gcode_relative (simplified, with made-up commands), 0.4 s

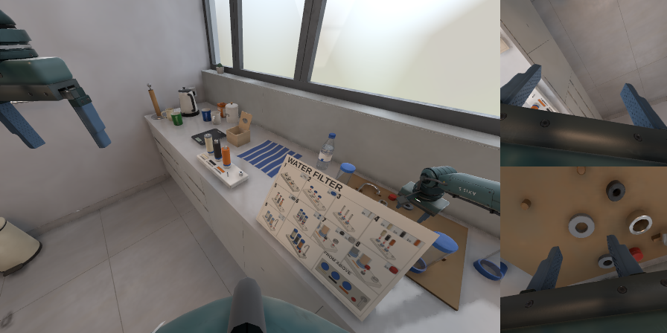R 501 -619 73, 10 -24 -96, 90 43 -1, 63. L 379 317 461, 0 0 -100, 0 100 0, 110. Base. Camera 115 -1 606, 79 -1 -62, -1 -100 0

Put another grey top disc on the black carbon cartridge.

T1 G91 G1 X-0.2 Y-1.4 Z-36.5
